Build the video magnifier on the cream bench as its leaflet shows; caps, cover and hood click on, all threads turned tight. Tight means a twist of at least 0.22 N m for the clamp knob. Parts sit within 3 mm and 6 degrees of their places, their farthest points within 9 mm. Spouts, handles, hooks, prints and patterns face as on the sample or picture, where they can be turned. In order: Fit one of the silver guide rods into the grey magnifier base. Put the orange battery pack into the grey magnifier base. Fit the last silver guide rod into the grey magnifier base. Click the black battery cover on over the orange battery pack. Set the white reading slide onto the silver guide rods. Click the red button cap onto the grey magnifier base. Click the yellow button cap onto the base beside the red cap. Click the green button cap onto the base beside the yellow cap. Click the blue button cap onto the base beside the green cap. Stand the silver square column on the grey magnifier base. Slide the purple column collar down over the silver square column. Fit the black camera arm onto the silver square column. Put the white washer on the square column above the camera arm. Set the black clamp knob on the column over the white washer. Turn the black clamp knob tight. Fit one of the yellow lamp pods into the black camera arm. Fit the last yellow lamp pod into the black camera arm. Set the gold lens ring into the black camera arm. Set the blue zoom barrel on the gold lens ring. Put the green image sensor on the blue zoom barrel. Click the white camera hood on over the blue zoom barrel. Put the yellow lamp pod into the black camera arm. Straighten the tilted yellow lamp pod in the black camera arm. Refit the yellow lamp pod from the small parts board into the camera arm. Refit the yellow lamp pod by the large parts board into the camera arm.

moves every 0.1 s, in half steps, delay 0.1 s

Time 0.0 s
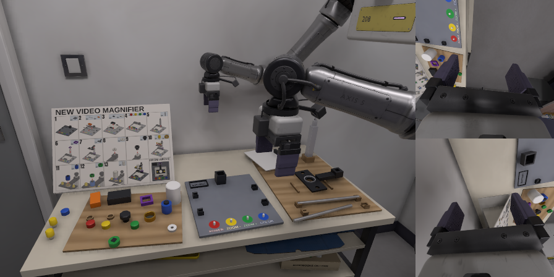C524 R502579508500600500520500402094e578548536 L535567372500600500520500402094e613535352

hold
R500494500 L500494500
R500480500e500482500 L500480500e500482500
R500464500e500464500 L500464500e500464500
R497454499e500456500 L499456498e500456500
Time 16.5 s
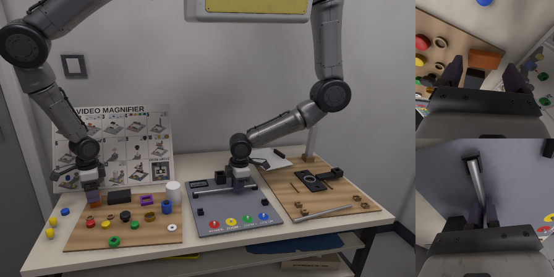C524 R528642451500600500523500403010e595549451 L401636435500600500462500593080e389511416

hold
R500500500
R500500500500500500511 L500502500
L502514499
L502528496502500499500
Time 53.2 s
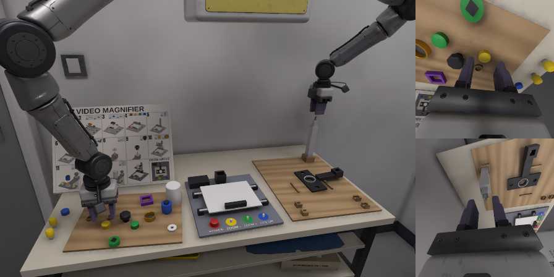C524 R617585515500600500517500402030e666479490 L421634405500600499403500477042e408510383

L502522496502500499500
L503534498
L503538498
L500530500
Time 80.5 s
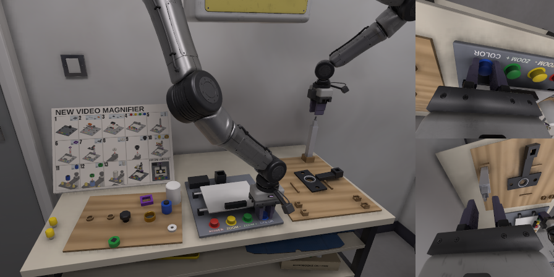C524 R617586515500600500517500402030e666479490 L546642416500600500403500477024e492538396

L499508498
L499506498
hold
hold
R502510499 L499504498500500500512
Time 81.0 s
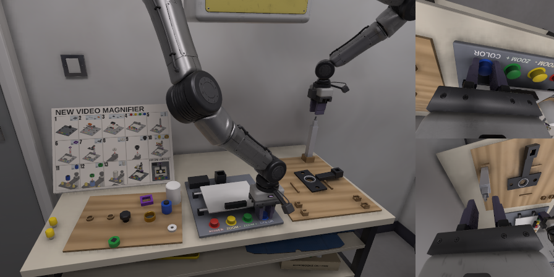C524 R617585515500600500517500402030e666479490 L546642416500600500403500477024e492538396

R502522499 L500502500
R502534499500498500500
R502542499 L500500500
R500544500
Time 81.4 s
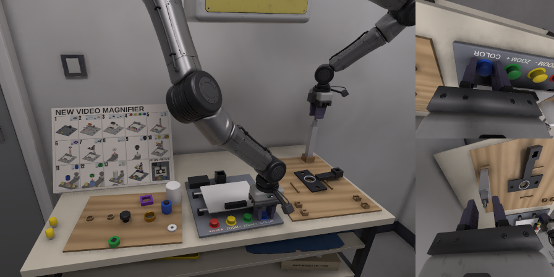C524 R617591515500600500518500402030e665483488 L546642416500600500403500477036e492538396

R500540500 L499500498
R500530500
R500520500
R500510500
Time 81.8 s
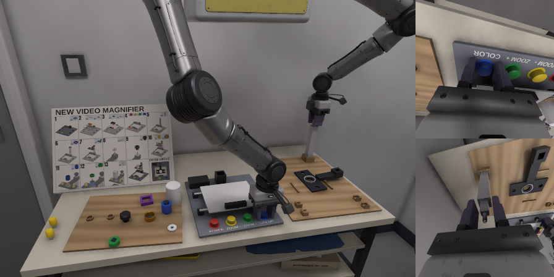C524 R617599515500600500518500402030e663491485 L546642416500600500403500477036e492538396

hold
hold
R500500500500500500479
hold
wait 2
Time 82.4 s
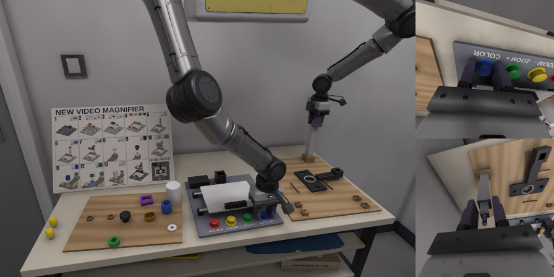C524 R617600515500600500518500402030e663493485 L546642416500600500403500477036e492538396

hold
hold
L500498500
L500486500
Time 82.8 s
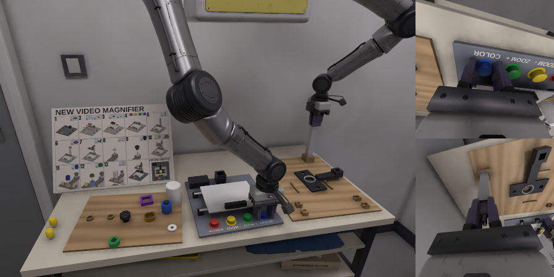C524 R617600515500600500518500402014e663493485 L546642416500600500403500477036e492538396

R500500500500500500490 L497470499
L487450502500506500500
L468434506500514500500
L444438510500522500500
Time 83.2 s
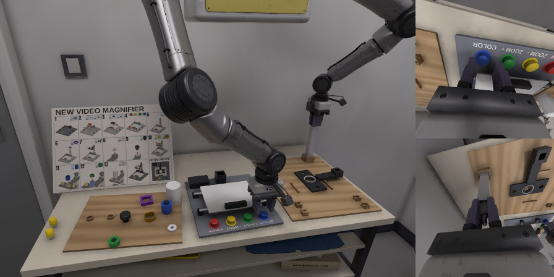C524 R618600515500600500518500402014e663493485 L544634417500600500402500480036e488536390

R500498500 L425454513500532500522e414498470
R498486501 L416470517501536502500e406506487
R499470503 L414482518501536502500
R501456502 L417490519500536500500
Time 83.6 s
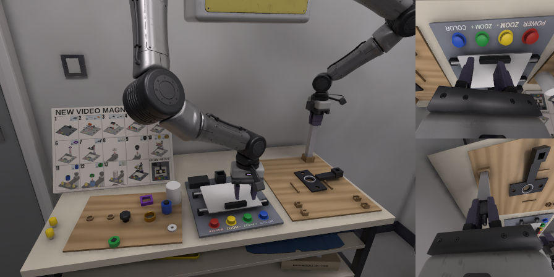C524 R617598515500600500518500402014e663492485 L527624419500600500400500503045e471535383

R495450496500504500500 L414496518500536500500
R471458485500512500500 L414500518500536500500
R446472476500522500500 L414500515500536500500
R425482465500530500500 L414500515500536500500
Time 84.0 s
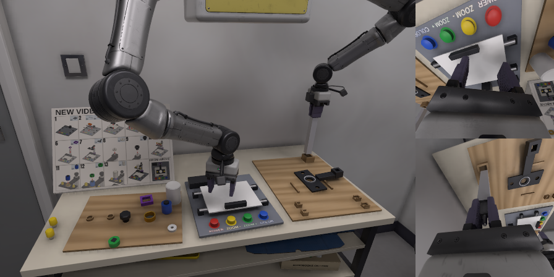C524 R613588513500600500512500401014e665484488 L509623423500600500405500531058e452535384

R413488459500534500500 L414500515500536500500
R409490456500538500500 L416500517500534500500e414490532
R409492459499538503500 L416498517500534500500
R409494459499538503500e458590446 L416498517500536500500
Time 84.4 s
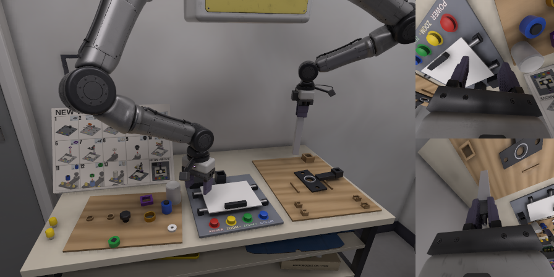C524 R595586504501600500485500401014e662497481 L490623427500600500417500555058e433534390

R411496458500536500500 L417500516500536500500
R409496456500536500500 L416500514500534500500
R409494459501538502500 L416502517500534500500
R409496459501538502500 L416506517500536500500
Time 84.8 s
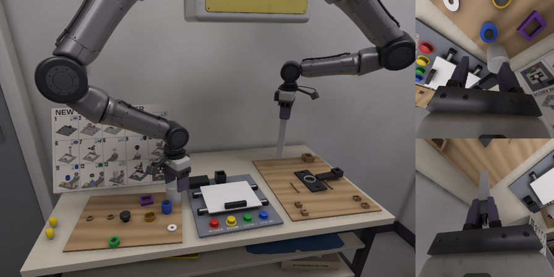C524 R575585495501600500458500409014e651517469 L471623430500600500434500576058e416529397

R409496456498536501500 L417512516500536500500
R409494456498536501500 L417524516500534500500
R411494458500536500500 L422536515500532500500
R411496458500538500500 L441546512500524500500
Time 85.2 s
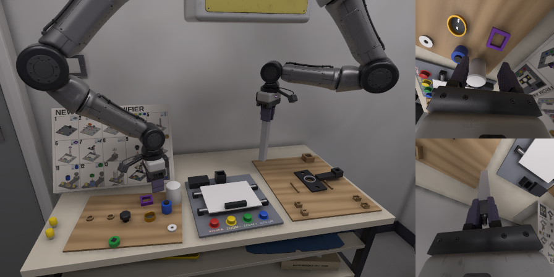C524 R555584486501600500434500425014e633534457 L453627434500600500457500590058e404523405

R409496456499538503500 L464550507500516500500
R411496455499536503500 L485542503500508500500
R412496457500536500500 L496526501
R411496458500536500500 L498512501
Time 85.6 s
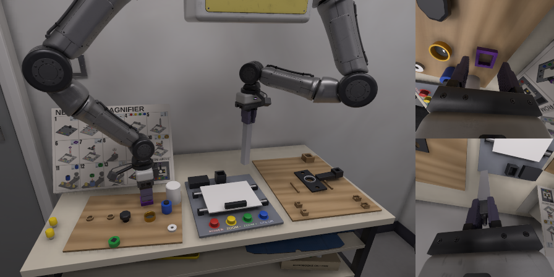C524 R535583476500600500415500447014e611543443 L446636435500600500467500594058e403525410

R411498458498536501500 L498504501500500500500
R424504464498532501500
R438506471501526502500
R461510480501516502500
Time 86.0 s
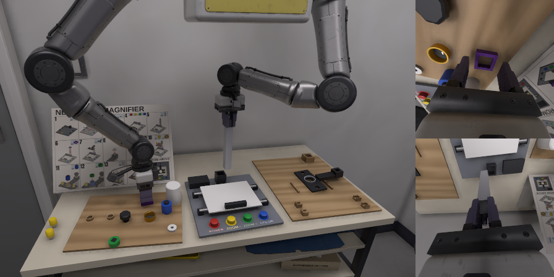C524 R517584468500600500404500470014e591545432 L445637435500600500467500594058e404525410

R479510490500508500500
R491506497
hold
hold
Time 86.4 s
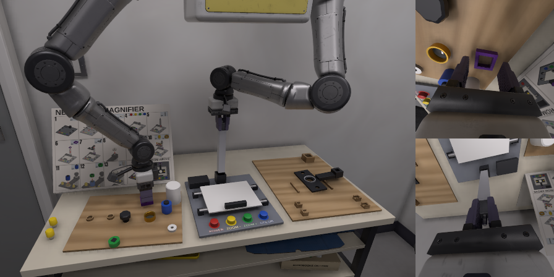C524 R512585466500600500403500476014e585544429 L445637435500600500467500594058e404525410

hold
hold
R501508502500502500500
R502516503
R501518502
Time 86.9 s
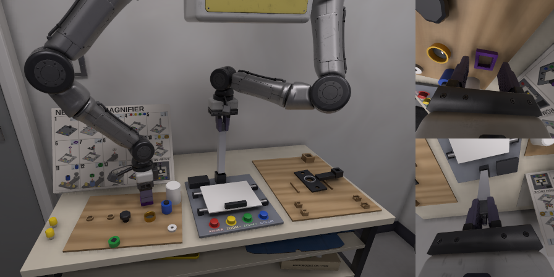C524 R513587466500600500403500477014e585544429 L445637435500600500467500594058e404525410

R501514502
R501508502
hold
hold
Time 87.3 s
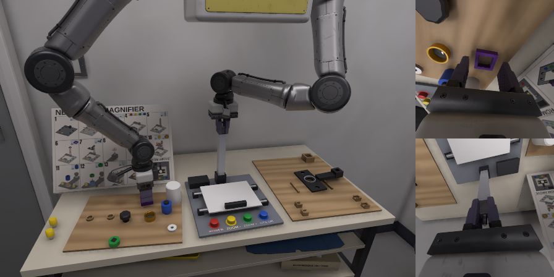C524 R513589466500600500403500477014e586544429 L445637435500600500467500594058e404525410

hold
R502512499e504504509
R502522499e505504511
R502532499
R502536499
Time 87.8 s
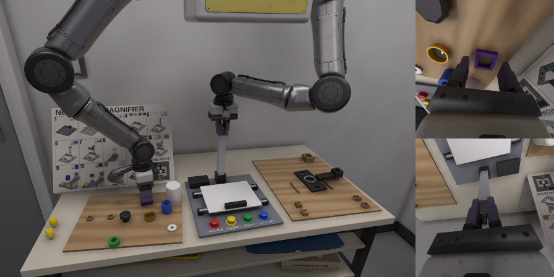C524 R513591466500600500403500477014e586545431 L445637435500600500467500594058e404525410

R503536501
R503532501
R502528499
R502526499501498497500
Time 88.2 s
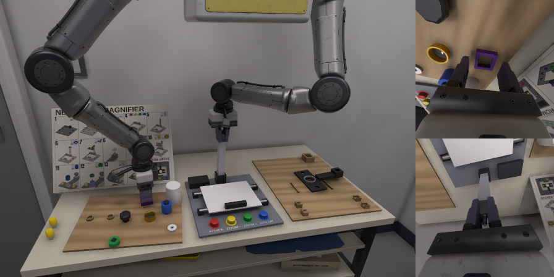C524 R513598466499600500403499477014e587545432 L445637435500600500467500594058e404525410

R503528501
R503532501
R503534501
hold
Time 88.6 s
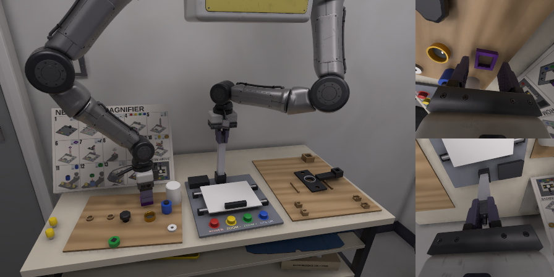C524 R512598466500600500403500477014e586545432 L446637435500600500467500594058e404525410

R504528499
R504522499
R504516499
R503512501
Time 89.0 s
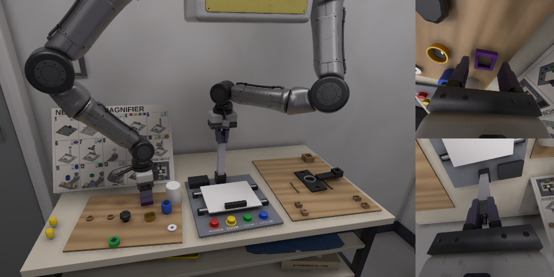C524 R512598466500600500403500476014e586545432 L445637435500600500467500594058e404526410

hold
hold
R502508499502500499511 L500514500
R502504499 L501528502500502500500
L504530502
